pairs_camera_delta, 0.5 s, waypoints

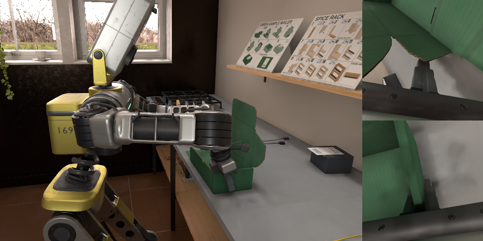R 172 230 957, 30 89 35, 25 28 -93, 9. L 212 119 1222, 44 78 -44, -17 56 81, 0. Base. Camera 511, 1 -96 -28

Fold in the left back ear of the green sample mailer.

R: position x=+0 y=+3 z=+0 rotation rx=-0.1 ry=+0.2 rz=-0.3 grip=-2 | L: position x=-56 y=+9 z=-29 rotation rx=+10.6 ry=-5.5 rz=-5.9 grip=+1 | base forward=+0 left=+0 turn_left=+0.0
